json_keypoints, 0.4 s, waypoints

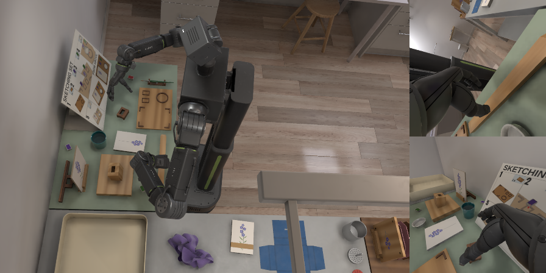R 412 -70 170, -40 47 -79, 79 61 -5, 81, tips 13 -10 103, 18 89 104, 3 90 105, -11 90 102, -24 88 86. L 165 215 71, 4 -38 -93, 99 12 0, 43, tips 13 -12 105, 20 -67 105, 5 -67 105, -9 -33 56, -18 -33 50. Base. Camera 124 874 1712, -8 -46 -89, -98 -10 14
{"right": {"points": [460.3, -126.3, 264.6, 371.8, -100.8, 172.6, 451.7, -39.9, 167.7], "thumb": [12.6, -10.4, 103.3], "index": [17.7, 89.0, 104.3], "middle": [3.3, 89.6, 105.3], "ring": [-10.5, 89.9, 102.2], "little": [-23.6, 87.9, 85.7]}, "left": {"points": [160.3, 260.5, 181.9, 196.6, 219.2, 70.7, 134.0, 211.7, 70.9], "thumb": [12.7, -11.6, 104.6], "index": [19.8, -67.3, 105.3], "middle": [5.2, -67.2, 105.4], "ring": [-8.7, -33.4, 55.5], "little": [-17.7, -32.9, 50.4]}, "base": [0.0, 0.0, 0.000]}

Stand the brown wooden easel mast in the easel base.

{"right": {"points": [460.2, -126.5, 264.6, 371.7, -101.0, 172.7, 451.6, -40.1, 167.7]}, "left": {"points": [162.6, 245.3, 125.9, 198.9, 203.8, 14.7, 136.1, 197.4, 14.6], "thumb": [12.8, -11.4, 104.6], "index": [20.3, -67.2, 105.3], "middle": [5.2, -67.0, 105.4], "ring": [-8.8, -33.5, 55.9], "little": [-17.7, -32.8, 49.8]}, "base": [-0.1, 0.0, 0.000]}
